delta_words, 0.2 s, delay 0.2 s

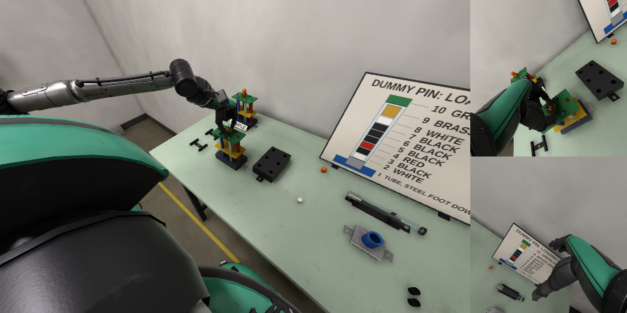R 398 23 275, 0 100 0, 62 0 78, 96, tips 15 -12 123, 21 106 124, 4 106 125, -13 107 122, -28 104 102. L -41 326 437, 1 100 0, -66 1 -75, 13, tips 15 -27 124, 16 -66 125, 7 -45 69, -10 -40 63, -22 -41 56. Base. Head 39 43. Camera 1337, -4 73 68, 100 5 0

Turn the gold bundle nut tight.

L close 13t497488497i502512498m500500499r500500500l500500500 B500500500
